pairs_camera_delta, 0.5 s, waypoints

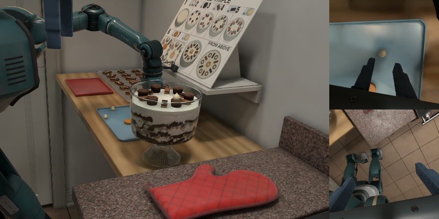R -177 -128 574, -7 93 35, 10 36 -93, 110. L -32 -7 1206, 6 93 37, 18 36 -92, 34. Camera 487, 7 -94 -35

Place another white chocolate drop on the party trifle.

R: position x=+0 y=+0 z=+0 | L: position x=+5 y=+43 z=+23 rotation rx=-0.1 ry=-0.2 rz=-0.6
